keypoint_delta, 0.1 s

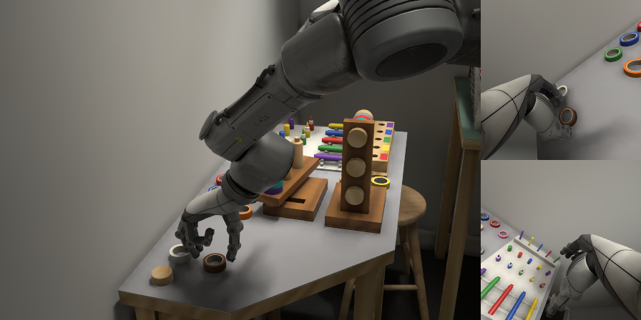R 207 313 1340, 0 100 0, -95 0 32, 104, tips 9 -10 133, 25 112 135, 7 113 135, -11 113 131. L -77 528 758, 0 100 0, 95 0 -32, 49, tips 13 -18 134, 26 -84 136, 7 -83 136, -11 -44 71. Base. Camera 558, -2 42 91, 100 5 0

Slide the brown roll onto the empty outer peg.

R500500500499500500499500500 L500515501486501505516501494t501493500i500508500m500508500r500500499 B500500500
